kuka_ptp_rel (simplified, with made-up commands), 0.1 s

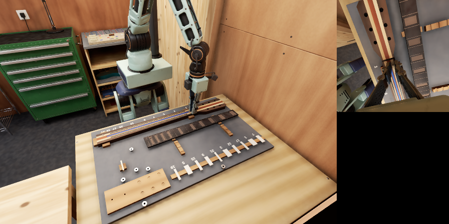R joints -3 25 22 130 -19 28 -47, 367 137 53, 0 0 -100, 100 -5 0, 12. Torso joints 397. Base. Camera 879 -261 561, -69 35 -64, 46 89 -1

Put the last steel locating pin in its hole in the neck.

PTP_REL {A1 0.39, A2 -0.56, A3 0.46, A4 -0.13, A5 0.47, A6 0.70, A7 -0.39}
GRIP(11.5)
